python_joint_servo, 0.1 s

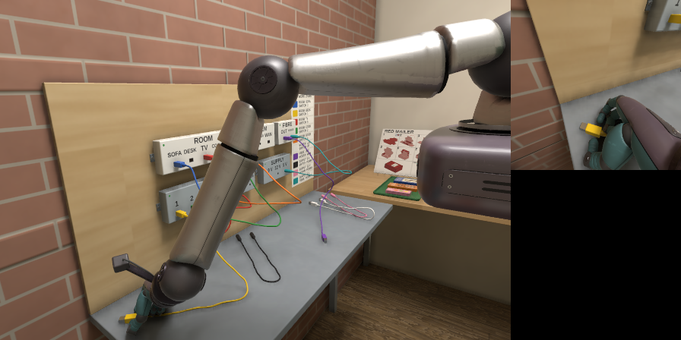R joints -28 95 14 60 58 -41 9, 637 316 820, 38 41 -83, 74 -68 0, 17, tips 17 25 106, 17 69 108, 6 44 74, -10 40 66, -21 39 59. Torso joints 907. Base. Camera 80 568 1278, 61 -76 -24, -79 -62 -4
arm.servo_j([-0.487, 1.656, 0.244, 1.050, 1.014, -0.710, 0.161])
arm.gripper.move(0.017)
arm.move_thumb(0.017, 0.025, 0.106)
arm.move_index(0.017, 0.069, 0.108)
arm.move_middle(0.006, 0.044, 0.074)
arm.move_ring(-0.010, 0.040, 0.066)
arm.move_little(-0.021, 0.039, 0.059)
torso.move(0.907)
base.move(0.000, 0.000, 0.000)

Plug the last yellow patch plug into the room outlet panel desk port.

arm.gripper.move(0.010)
arm.move_thumb(0.017, 0.029, 0.106)
arm.move_index(0.017, 0.064, 0.108)
arm.move_middle(0.006, 0.044, 0.073)
